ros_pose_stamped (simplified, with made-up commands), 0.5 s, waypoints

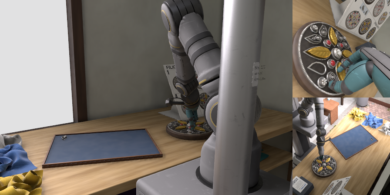R 415 -243 48, -11 -10 -99, 60 -80 1, 15, tips 13 19 104, 13 56 106, 6 37 59. Base. Camera -282 471 373, 80 -56 -21, -57 -82 0
pose: {position: {x: 0.4155, y: -0.2434, z: 0.0476}, orientation: {x: 0.945, y: 0.317, z: -0.067, w: 0.030}}
gripper: {position: 0.0146}
thumb: {thumb_x: 0.0133, thumb_y: 0.0192, thumb_z: 0.1043}
index: {index_x: 0.0127, index_y: 0.0559, index_z: 0.1055}
middle: {middle_x: 0.0057, middle_y: 0.0369, middle_z: 0.0595}
base: {forward: 0.0000, left: 0.0000, turn_left: 0.000}

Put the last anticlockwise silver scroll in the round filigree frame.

pose: {position: {x: 0.5187, y: -0.0741, z: 0.0704}, orientation: {x: 0.820, y: 0.568, z: -0.054, w: 0.047}}
gripper: {position: 0.0119}
thumb: {thumb_x: 0.0124, thumb_y: 0.0222, thumb_z: 0.1042}
index: {index_x: 0.0127, index_y: 0.0556, index_z: 0.1055}
middle: {middle_x: 0.0047, middle_y: 0.0367, middle_z: 0.0626}
base: {forward: 0.0002, left: -0.0001, turn_left: 0.000}
